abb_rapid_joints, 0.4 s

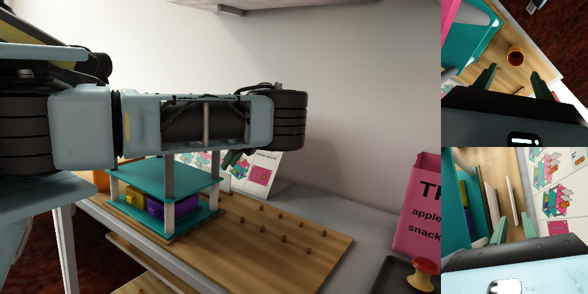R joints 117 32 -96 71 -64 65 -56, 621 -129 109, 1 49 -87, 100 -1 1, 30. L joints 120 45 -84 129 96 -95 114, 380 163 170, 1 0 -100, -49 87 0, 72. Torso joints 400. Base. Camera -61 -621 417, 76 58 -29, 62 -78 5
T_ROB_R: MoveAbsJ [116.7,31.8,-96.5,71.4,-64.2,65.1,-56.4], vmax, fine, tool0;
T_ROB_R: g_MoveTo 29.9;
T_ROB_L: MoveAbsJ [120.0,44.8,-83.7,129.2,96.4,-95.1,113.9], vmax, fine, tool0;
T_ROB_L: g_MoveTo 72.1;
Set_torso [400.1];
Set_base [0.0,0.0,0.0];

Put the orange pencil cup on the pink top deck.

T_ROB_R: MoveAbsJ [116.2,31.7,-96.6,71.1,-64.2,64.9,-56.7], vmax, fine, tool0;
T_ROB_L: MoveAbsJ [113.5,45.1,-89.1,129.9,86.7,-90.3,113.9], vmax, fine, tool0;
Set_torso [402.6];
Set_base [0.1,0.1,0.0];
